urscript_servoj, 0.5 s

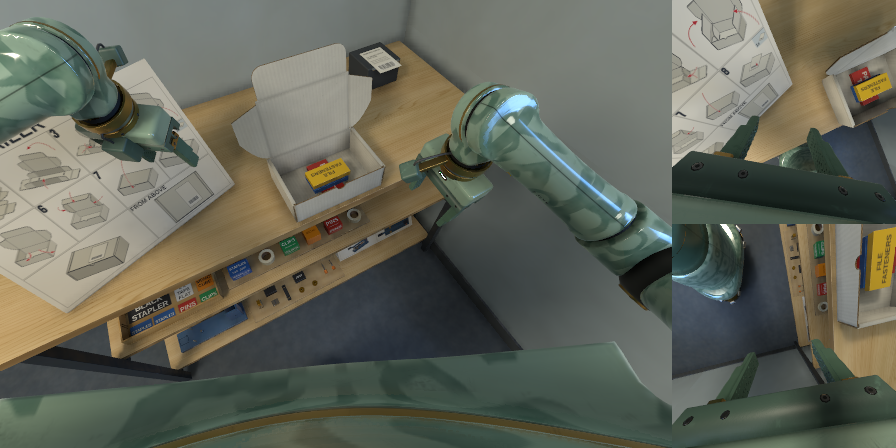R joints 38 39 -40 120 101 -135 -13, 416 -205 962, 14 6 -99, 89 43 15, 75. L joints 68 53 -63 112 97 -104 74, 499 248 1032, 31 -6 -95, -22 -98 0, 67. Torso joints 387. Base. Camera 118 -6 1408, 51 -4 -86, -8 -100 0
servoj([0.6697, 0.6750, -0.6938, 2.0934, 1.7658, -2.3598, -0.2222]) # right
rq_move(82) # right
servoj([1.1906, 0.9239, -1.1038, 1.9515, 1.7007, -1.8209, 1.2834]) # left
rq_move(99) # left
set_torso([0.387])
set_base([0.000, 0.000, 0.0000])

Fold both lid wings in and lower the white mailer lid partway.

servoj([0.6690, 0.6758, -0.6940, 2.0966, 1.7653, -2.3597, -0.2203]) # right
servoj([1.1908, 0.9253, -1.1040, 1.9535, 1.7012, -1.8216, 1.2849]) # left
set_base([0.034, -0.063, 0.1994])
